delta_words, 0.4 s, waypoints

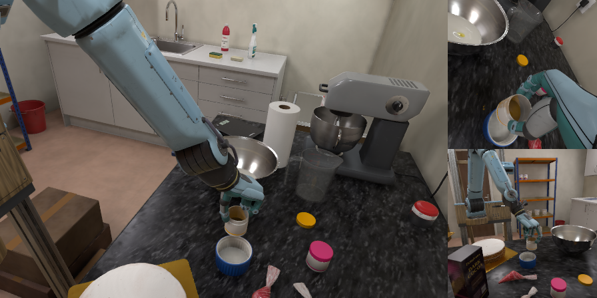R 72 474 501, -1 100 0, 87 0 50, 45, tips 15 15 124, 24 75 125, 7 75 125, -10 43 56, -22 42 51. Camera 617, 4 51 86, 100 -8 0

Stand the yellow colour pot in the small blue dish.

R left 1 down 30 near 28 cw 2 close 15t501518497i499491498m500491498r500500500l501499501
